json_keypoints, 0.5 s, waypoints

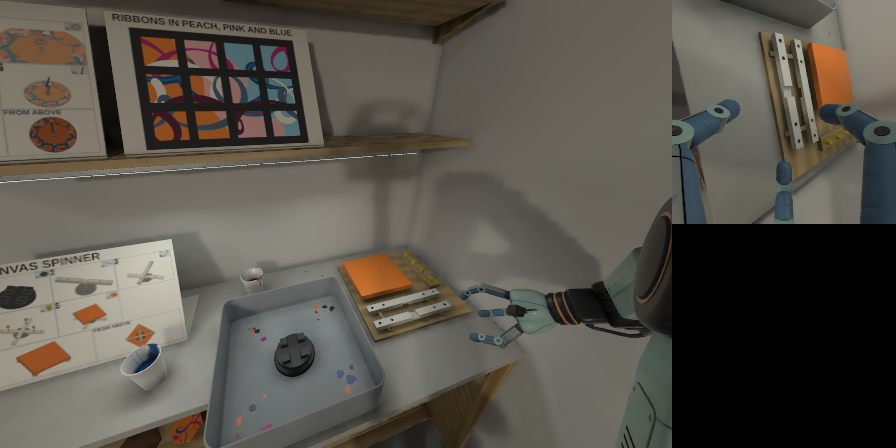R 326 -270 156, 64 39 -66, 72 -62 32, 84, tips 0 -56 147, 41 24 147, -41 24 147. Base. Camera 69 181 613, 84 -28 -47, -32 -95 0
{"arm": {"points": [249.7, -317.2, 235.8, 288.9, -237.5, 139.6, 363.6, -302.1, 173.1], "thumb": [0.0, -55.9, 146.5], "index": [40.9, 23.7, 146.6], "middle": [-40.9, 23.7, 146.6]}, "base": [0.0, 0.0, 0.000]}

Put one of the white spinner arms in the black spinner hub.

{"arm": {"points": [309.0, -307.1, 241.3, 335.6, -261.4, 127.7, 397.0, -290.0, 153.8], "thumb": [0.0, -35.0, 146.5], "index": [28.4, 16.3, 146.7], "middle": [-28.4, 16.5, 146.6]}, "base": [-0.1, 0.1, 0.000]}
